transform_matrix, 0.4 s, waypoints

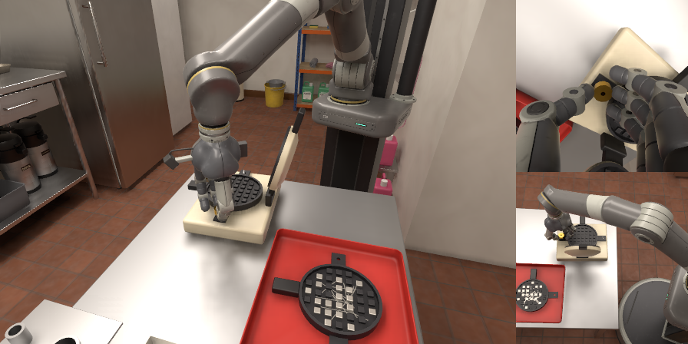R 715 -25 87, -2 -4 -100, -55 -84 5, 23, tips 0 -23 176, 30 18 177, 0 24 179, -30 18 177. Base. Camera 1097 368 497, -69 -51 -51, -60 80 0
matrix: 0.837 -0.547 -0.023 0.715 -0.547 -0.836 -0.041 -0.025 0.004 0.047 -0.999 0.087; gripper: 0.023; thumb: 0.000 -0.023 0.176; index: 0.030 0.018 0.177; middle: 0.000 0.024 0.179; ring: -0.030 0.018 0.177
base: 0.000 0.000 0.000

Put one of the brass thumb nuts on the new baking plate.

matrix: 0.089 -0.995 -0.046 0.716 -0.996 -0.089 -0.006 -0.025 0.002 0.047 -0.999 0.087; gripper: 0.009; thumb: 0.000 -0.018 0.175; middle: 0.000 0.018 0.177; ring: -0.030 0.017 0.177
base: 0.001 0.000 0.000
